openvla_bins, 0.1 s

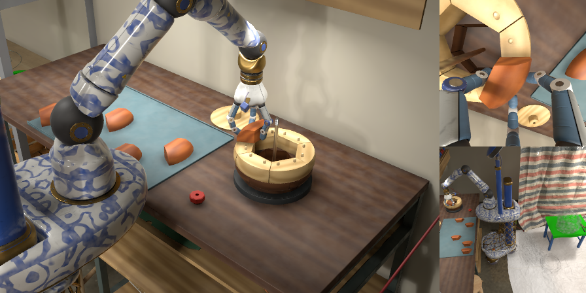R 84 -48 1528, 0 85 53, -73 -36 58, 56, tips 0 -46 147, 27 16 145, -26 16 146. Base. Camera 918, 1 -84 -54

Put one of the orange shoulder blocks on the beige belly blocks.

128 129 129 128 128 128 73 128 128 128 128 128 128 128 128 128 128 128 128
